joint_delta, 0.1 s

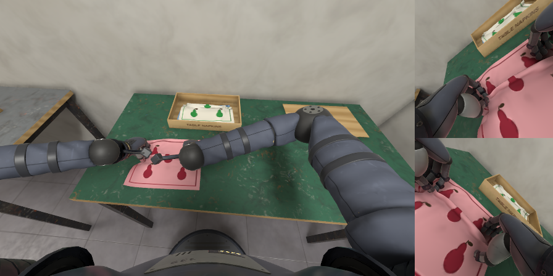R joints 77 9 -105 110 35 -85 103, 437 69 15, 0 1 -100, 99 12 0, 45, tips 15 17 124, 21 76 125, 4 77 125, -13 77 122, -28 79 109. L joints 87 68 -118 129 30 -55 82, 447 252 18, -1 -2 -100, -100 5 1, 0, tips 20 -50 119, 21 -62 124, 5 -40 121, -13 -49 122, -28 -51 109. Torso joints 673. Base. Head 0 52. Camera 124 0 558, 62 0 -79, 0 -100 0

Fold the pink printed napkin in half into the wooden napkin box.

R497499497496498504499501t500501500i500501500m500500500r500499500l500500500 L501500500499502501499500t498488493i500512496m500500499r500500500l500500500 B500500500
